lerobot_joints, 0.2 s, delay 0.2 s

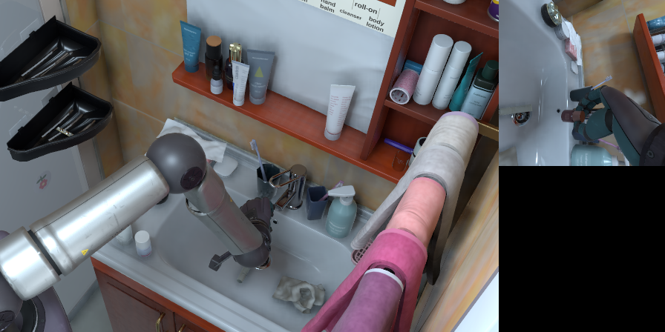R joints -5 84 -11 76 -58 -50 -13, 665 85 202, 56 -1 -83, 20 97 13, 15, tips 14 32 124, 23 64 125, 6 60 125, -10 42 56, -22 41 51. Torso joints 937. Camera 113 -543 1542, 37 47 -80, 82 -57 4
{"j1.pos": -4.9, "j2.pos": 83.7, "j3.pos": -11.4, "j4.pos": 75.6, "j5.pos": -57.7, "j6.pos": -49.5, "j7.pos": -13.2, "grip.pos": 16, "thumb_x.pos": 14.5, "thumb_y.pos": 32.1, "thumb_z.pos": 124.1, "index_x.pos": 23.5, "index_y.pos": 64.4, "index_z.pos": 125.2, "middle_x.pos": 5.9, "middle_y.pos": 59.6, "middle_z.pos": 124.9, "ring_x.pos": -9.9, "ring_y.pos": 41.7, "ring_z.pos": 56.4, "little_x.pos": -21.6, "little_y.pos": 41.0, "little_z.pos": 51.0, "t1.pos": 937.3}

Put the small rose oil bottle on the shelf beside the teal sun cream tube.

{"j1.pos": -8.7, "j2.pos": 69.0, "j3.pos": -12.7, "j4.pos": 86.5, "j5.pos": -71.6, "j6.pos": -57.2, "j7.pos": -9.2, "grip.pos": 0, "thumb_x.pos": 16.6, "thumb_y.pos": 48.5, "thumb_z.pos": 118.8, "index_x.pos": 22.5, "index_y.pos": 55.3, "index_z.pos": 122.4, "middle_x.pos": 6.2, "middle_y.pos": 52.8, "middle_z.pos": 121.6, "ring_x.pos": -10.2, "ring_y.pos": 42.9, "ring_z.pos": 55.6, "little_x.pos": -21.7, "little_y.pos": 42.1, "little_z.pos": 50.9, "t1.pos": 937.3}
